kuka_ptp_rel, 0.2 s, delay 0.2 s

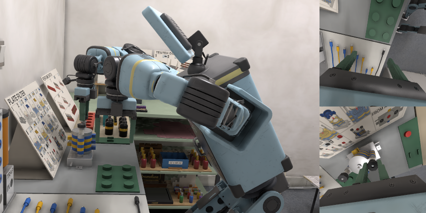R joints 148 17 -110 82 -64 82 73, 556 -71 160, 0 0 -100, -24 -97 0, 27. L joints 150 58 -100 117 -71 96 -32, 440 273 187, 0 0 -100, -100 1 0, 88. Torso joints 332. Base. Camera 467 1206 484, -16 -97 -20, -99 14 9

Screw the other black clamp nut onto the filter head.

R: PTP_REL {A1 2.75, A2 -1.09, A3 -3.83, A4 -0.14, A5 3.67, A6 -2.26, A7 21.93}
R: GRIP(15.8)
L: PTP_REL {A1 0.28, A2 -0.02, A3 0.18, A4 -0.10, A5 0.22, A6 0.26, A7 -0.01}
SET_torso({t1 -2.3})
